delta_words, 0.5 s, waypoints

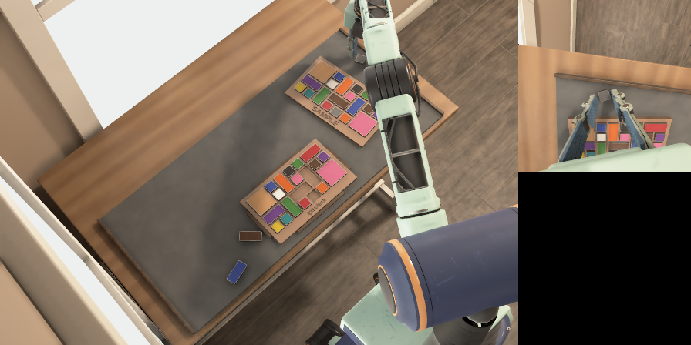R 175 1499 1056, 0 100 0, 90 0 -43, 32. Base. Camera 1547, -6 90 43, 100 7 0

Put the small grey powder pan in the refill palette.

R down 12 B500500500
